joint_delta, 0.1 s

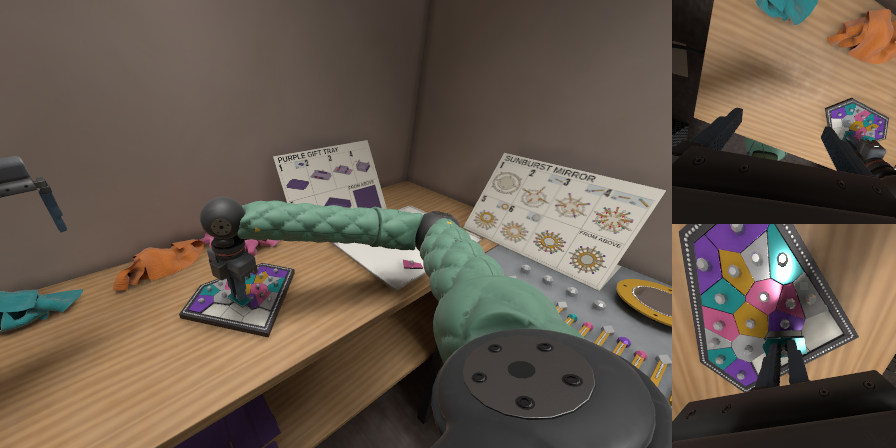R joints 60 59 -59 121 -101 101 137, 656 -303 55, 0 1 -100, -99 -16 0, 11. L joints 105 25 -89 92 -77 96 -112, 788 -10 294, 0 0 -100, 0 -100 0, 110. Torso joints 546. Base. Camera 125 -70 551, 59 -64 -49, -74 -68 1

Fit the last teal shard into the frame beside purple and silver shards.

R494499502499496497499489
